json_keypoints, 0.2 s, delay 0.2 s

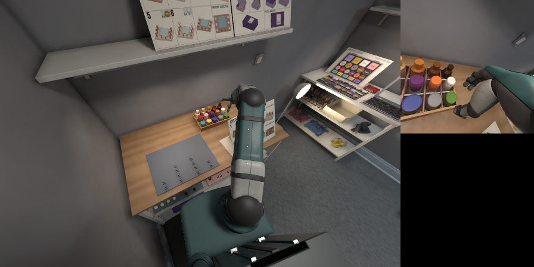R 728 -283 166, 6 8 -99, 85 -53 1, 51, tips 15 14 125, 24 79 126, 7 81 126. Base. Head -16 51. Camera 13 152 859, 60 -17 -78, -27 -96 0
{"arm": {"points": [721.1, -293.5, 285.2, 698.1, -264.4, 165.7, 758.3, -302.4, 166.1], "thumb": [15.3, 13.8, 124.5], "index": [23.9, 79.5, 125.8], "middle": [6.5, 80.5, 125.9]}, "base": [0.0, 0.0, 0.000], "head": [-0.278, 0.897]}

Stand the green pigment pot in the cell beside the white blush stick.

{"arm": {"points": [686.2, -270.0, 337.6, 654.6, -254.4, 217.5, 719.1, -284.3, 217.7], "thumb": [15.3, 14.1, 124.5], "index": [24.0, 79.3, 125.8], "middle": [6.5, 80.6, 125.9]}}
